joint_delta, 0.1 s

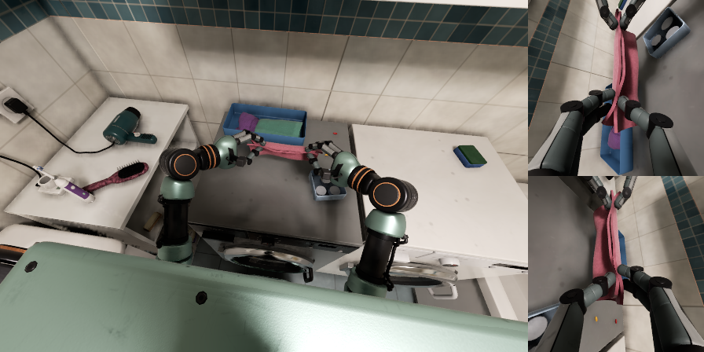R joints -6 -8 134 36 -76 -18, 494 -71 1049, 68 62 -38, 50 -1 87, 3, tips 0 -9 147, 12 10 148, -12 14 148. L joints -4 -2 133 40 -75 -16, 501 89 1049, 67 -64 -39, -49 1 -87, 3, tips 0 10 147, 12 -9 148, -12 -11 147. Torso joints 739. Base. Head 9 57. Camera 121 16 1487, 53 8 -84, 15 -99 0

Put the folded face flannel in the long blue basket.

R499506501504503503497t500509496i500491496m500492497 L500495501496497498497t500489496i500508497m500505499 B500526499 E499500
